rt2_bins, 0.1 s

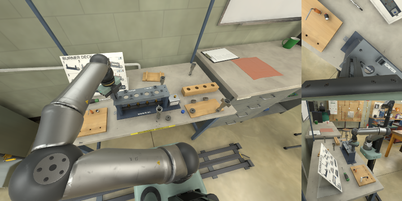R 412 261 169, 0 0 -100, 71 -71 0, 7. Base. Camera 5 135 636, 59 -12 -80, -20 -98 0

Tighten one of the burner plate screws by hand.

0 128 128 128 128 128 128 203 128 128 128
